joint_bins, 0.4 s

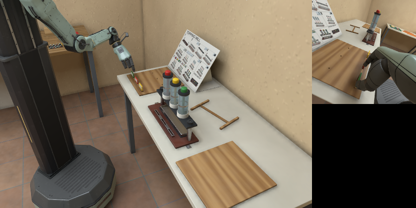R joints -98 27 60 -39 -101 136, 157 557 95, 18 26 -95, 83 -56 1, 39, tips 20 16 149, 19 96 150, 8 52 89, -13 49 80. Torso joints 752. Base. Camera 1184 -657 898, -46 67 -58, 83 55 -2

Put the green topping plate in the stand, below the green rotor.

128 130 116 129 135 134 86 128 128 128 128 128 128 128 128 128 128 128 128 128 128 128 128
